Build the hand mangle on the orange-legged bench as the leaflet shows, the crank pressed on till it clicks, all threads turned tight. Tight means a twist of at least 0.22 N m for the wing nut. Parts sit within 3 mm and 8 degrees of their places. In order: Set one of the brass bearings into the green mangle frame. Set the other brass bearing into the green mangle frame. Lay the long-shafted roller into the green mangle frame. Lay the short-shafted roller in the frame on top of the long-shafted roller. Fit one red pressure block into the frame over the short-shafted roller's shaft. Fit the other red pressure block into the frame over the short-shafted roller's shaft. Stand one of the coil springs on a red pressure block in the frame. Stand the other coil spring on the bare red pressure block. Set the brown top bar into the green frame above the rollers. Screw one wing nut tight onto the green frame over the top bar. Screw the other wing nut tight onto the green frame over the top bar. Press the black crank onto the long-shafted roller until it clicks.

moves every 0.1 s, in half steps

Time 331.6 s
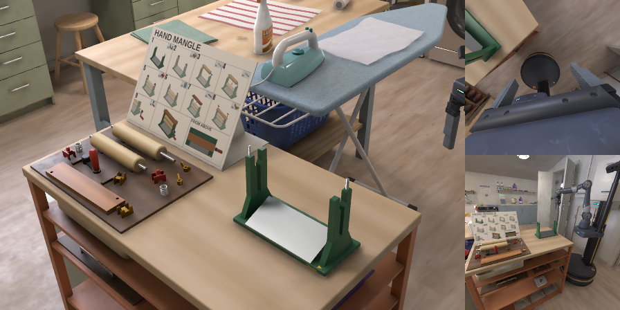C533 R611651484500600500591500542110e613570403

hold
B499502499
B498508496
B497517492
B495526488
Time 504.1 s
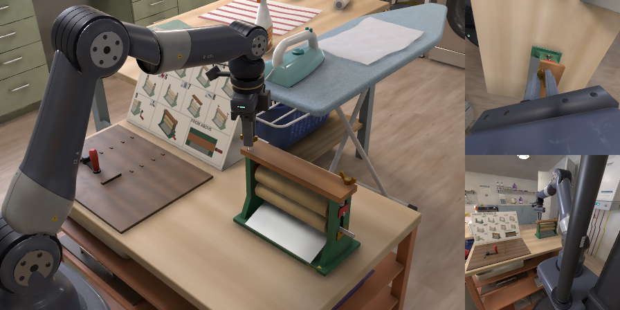C533 R503665512501600501526499597014e442583457

R500508498
R498508498
R498508498
R500508498
R498508500
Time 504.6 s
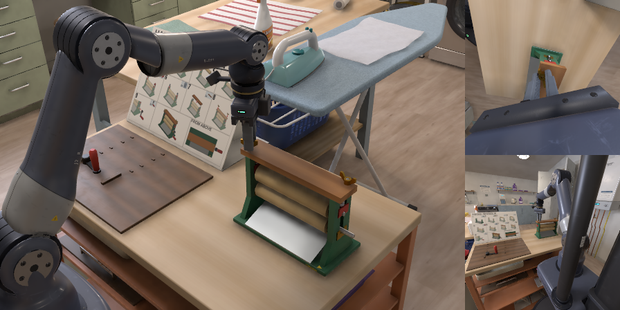C533 R503668512501600500526499597014e442583458

R498506498
R498506498
hold
hold
R498498500
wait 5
R498498500500544500500
R496498498500588500500
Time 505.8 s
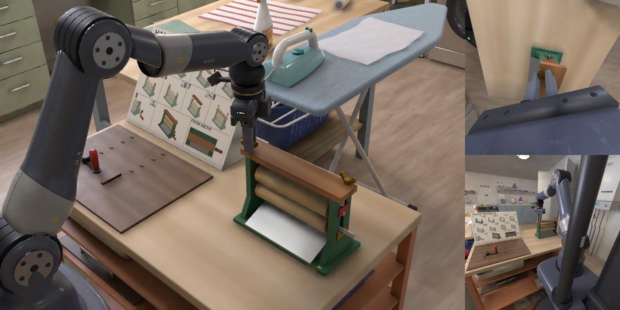C533 R503668512501600500538500593014e443583458

R496498498502604500500
R496498500502606502500
R496498500502608502500
R496498500502606500500
R496498500502608500500
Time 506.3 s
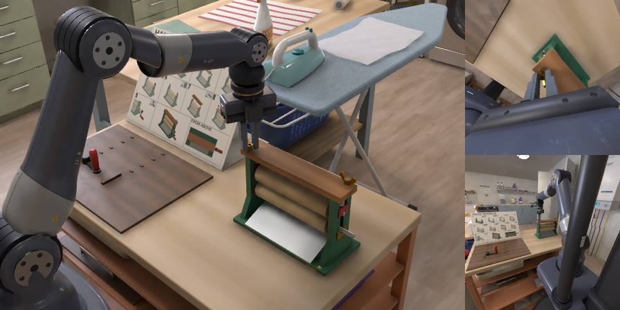C533 R503668511501600500598499521014e442583458

R496498500502608500500
R496498500502606500500
R496498500502608500500
R496498502502608500500
R496498502502606500500
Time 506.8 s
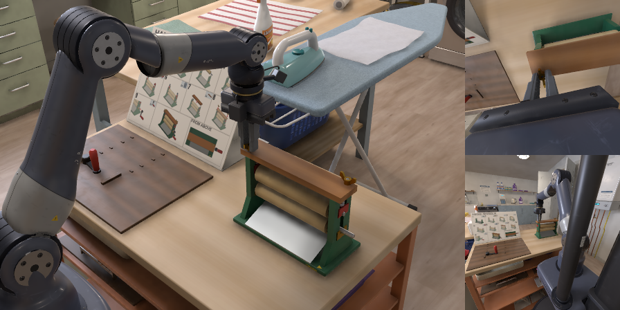C533 R503668511501600500571499430014e442583458

R496498502504606500500
R496498502504606500500
R498498502502606500500
R498498502502606500500
R498498502502608500500
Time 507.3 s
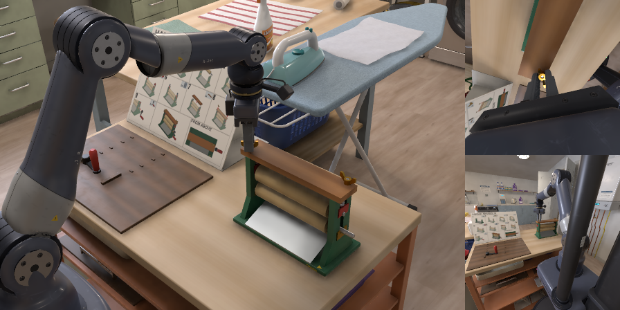C533 R502668512501600500481500402014e442583458

R498498502502608500500
R498498502502606500500
R498498502504606500500
R498498500504608498500
R498498500502606500500
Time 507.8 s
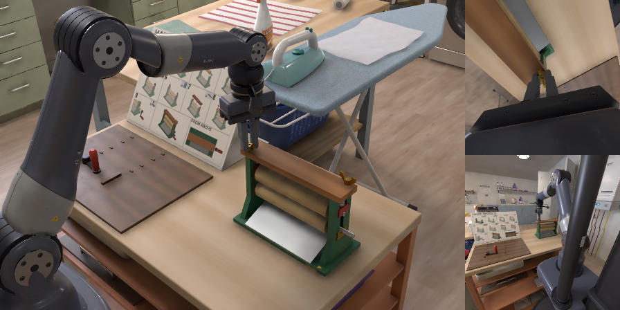C533 R503668512501600500407501463014e442583458

R498498500502606500500
R498498500502608500500
R498498500502608500500
R498498500502600500500
R498498500502562500500
